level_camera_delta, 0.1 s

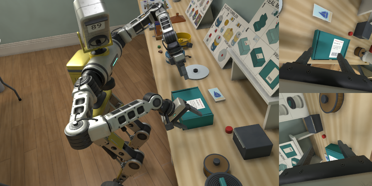R 118 728 710, 72 69 10, -69 72 -8, 79. L 133 720 1028, 25 90 -34, 13 -38 -92, 80. Base. Camera 889, -8 61 79, 99 14 0

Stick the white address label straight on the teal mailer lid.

R500500500 L500498505500500500500 B500500500
